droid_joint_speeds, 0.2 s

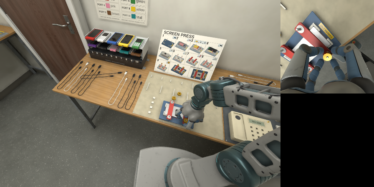R joints 70 -98 -2 139 0 44 -143, 335 -39 57, 0 0 -100, -99 15 0, 35, tips 0 -27 157, 28 0 157, 0 27 158, -27 0 158. Torso joints 530. Base. Camera 13 173 690, 59 8 -80, 13 -99 0

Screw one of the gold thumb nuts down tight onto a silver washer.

[-0.09, 0.08, -0.05, 0.07, 0.00, -0.01, -1.24, 0.83, 0.000, 0.019, 0.000, -0.014, 0.000, 0.005, 0.000, -0.015, 0.000, 0.015, 0.000, 0.000, 0.000, 0.000, 0.000, 0.00]
